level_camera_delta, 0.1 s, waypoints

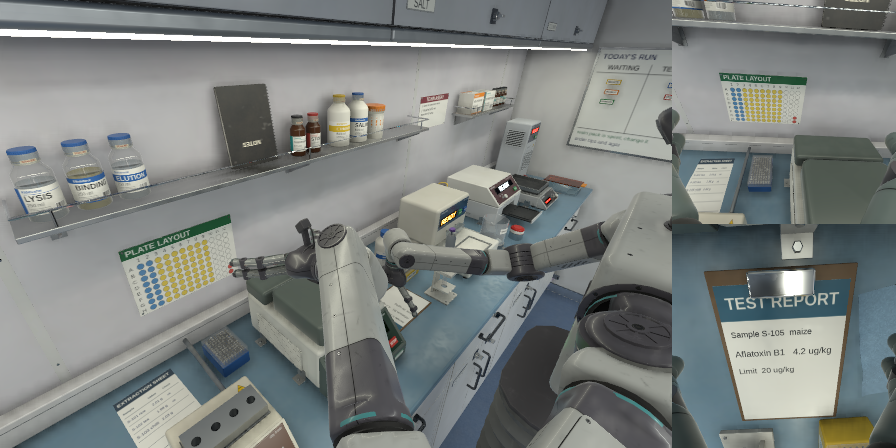R 192 759 868, 0 100 1, -71 -1 70, 126, tips 0 -96 130, 12 95 133, -12 95 133. L -122 370 585, -69 21 69, 71 0 71, 126, tips 0 97 130, 12 -95 133, -12 -96 133. Camera 811, 1 47 88, 100 -1 0

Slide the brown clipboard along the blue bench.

R516521518500500501500t500500500i500502499m500502499 L500500500500500500500t500500500i500499499m500499499
